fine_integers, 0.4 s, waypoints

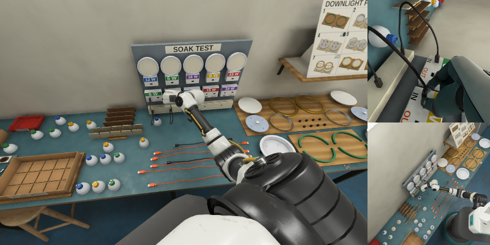R 626 -365 155, 74 -36 -56, 45 89 2, 0, tips 12 36 125, 16 57 126, 7 45 62, -10 43 56, -22 42 51. Base. Head -36 50. Camera 54 -50 717, 52 -38 -77, -59 -81 0
62585,-36458,15527,5172,21170,-2487,0,1162,3593,12464,1571,5657,12643,677,4511,6247,-1003,4312,5614,-2189,4175,5123,0,0,0,-6288,8680

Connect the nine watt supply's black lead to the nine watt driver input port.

62959,-36871,15568,5169,21162,-2498,26,1608,5851,11677,1986,3559,11749,673,4513,6238,-1016,4336,5590,-2153,4179,5136,24,-13,0,-6291,8680
